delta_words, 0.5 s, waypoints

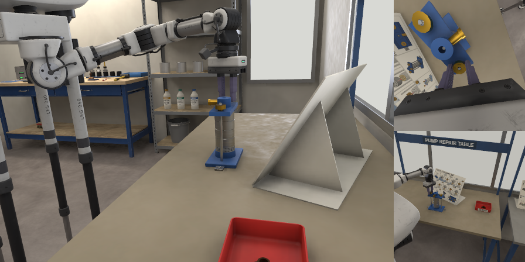R 88 140 889, 0 100 -1, -77 0 64, 28. Base. Camera 322, -1 26 96, 100 5 0

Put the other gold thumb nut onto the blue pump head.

R down 2 cw 64 tipright 1 close 9 B499500500
